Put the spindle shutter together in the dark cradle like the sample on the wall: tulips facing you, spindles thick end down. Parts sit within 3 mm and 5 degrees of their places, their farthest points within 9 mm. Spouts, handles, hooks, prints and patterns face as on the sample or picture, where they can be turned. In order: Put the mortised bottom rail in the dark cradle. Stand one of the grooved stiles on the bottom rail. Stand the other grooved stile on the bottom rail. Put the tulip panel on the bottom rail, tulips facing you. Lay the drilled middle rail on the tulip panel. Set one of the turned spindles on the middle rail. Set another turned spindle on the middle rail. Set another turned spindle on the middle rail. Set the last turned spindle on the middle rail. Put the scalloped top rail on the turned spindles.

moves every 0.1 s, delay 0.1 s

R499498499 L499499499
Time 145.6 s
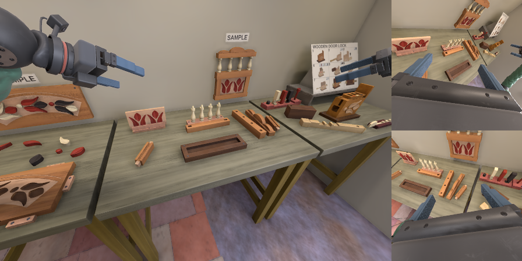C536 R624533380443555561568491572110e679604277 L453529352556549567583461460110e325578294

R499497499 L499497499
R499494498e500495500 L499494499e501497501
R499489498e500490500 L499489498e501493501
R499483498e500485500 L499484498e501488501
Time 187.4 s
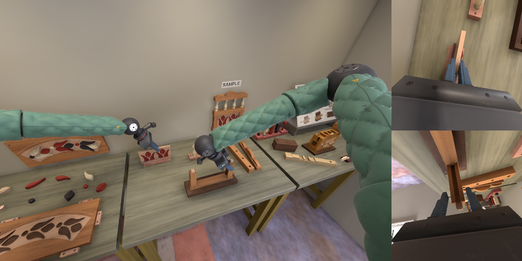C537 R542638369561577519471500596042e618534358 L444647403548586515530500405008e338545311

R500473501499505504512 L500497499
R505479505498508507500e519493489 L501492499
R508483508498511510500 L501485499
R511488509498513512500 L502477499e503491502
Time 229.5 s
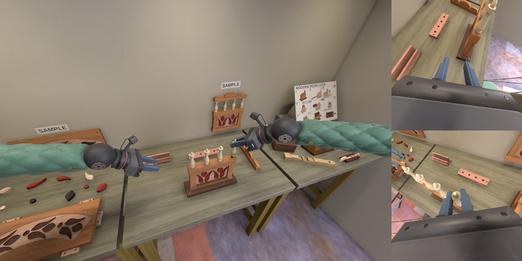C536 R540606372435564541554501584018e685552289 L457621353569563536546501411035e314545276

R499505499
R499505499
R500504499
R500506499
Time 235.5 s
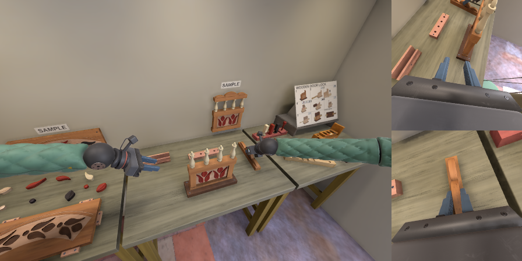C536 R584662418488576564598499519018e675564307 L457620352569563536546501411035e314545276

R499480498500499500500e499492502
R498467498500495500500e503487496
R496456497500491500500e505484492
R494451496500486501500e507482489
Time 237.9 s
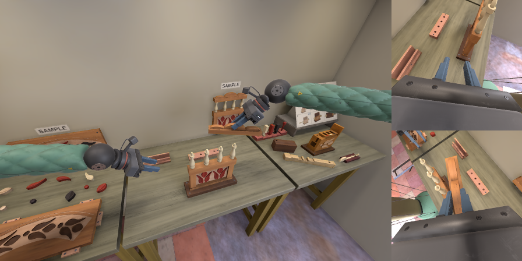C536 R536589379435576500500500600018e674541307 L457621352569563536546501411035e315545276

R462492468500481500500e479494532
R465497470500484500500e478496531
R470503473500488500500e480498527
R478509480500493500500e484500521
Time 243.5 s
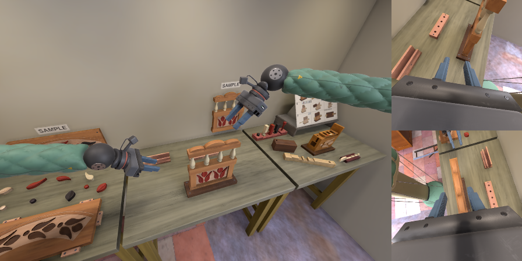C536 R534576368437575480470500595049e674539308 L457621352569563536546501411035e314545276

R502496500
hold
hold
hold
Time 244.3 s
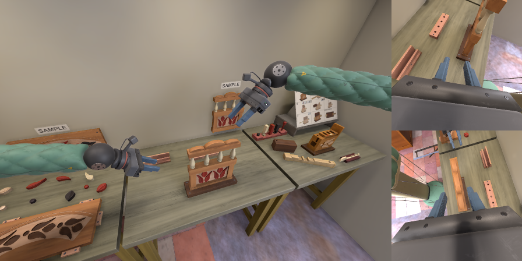C536 R536574368437575480470500595049e674539307 L458621352569563536546501411035e315545276

hold
hold
hold
hold
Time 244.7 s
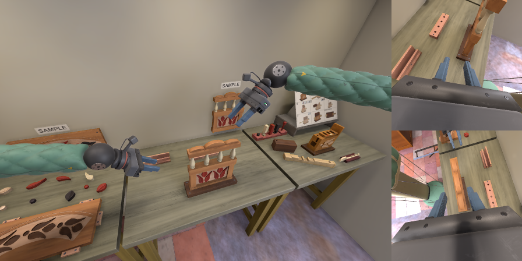C536 R536574368437575480470500595049e674539307 L458621352569563536546501411035e315545276

done
